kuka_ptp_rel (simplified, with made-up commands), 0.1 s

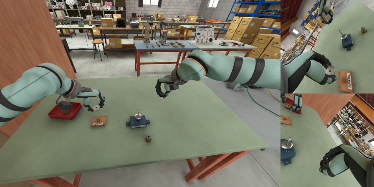R joints 107 76 -84 112 -115 64 -156, 555 -167 135, 0 0 -100, 91 42 0, 19, tips 13 24 104, 20 55 105, 5 55 105. L joints 69 57 -35 110 104 -91 38, 529 127 106, 0 0 -100, -64 77 0, 27, tips 13 -18 105, 20 -57 105, 6 -59 106. Torso joints 177. Base. Camera 197 -11 444, 76 -11 -64, -13 -99 3

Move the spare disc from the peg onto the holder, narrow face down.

R: GRIP(4.1)
L: PTP_REL {A1 2.97, A2 -1.95, A3 -1.79, A4 -0.23, A5 -0.31, A6 -0.87, A7 3.17}
L: GRIP(12.9)
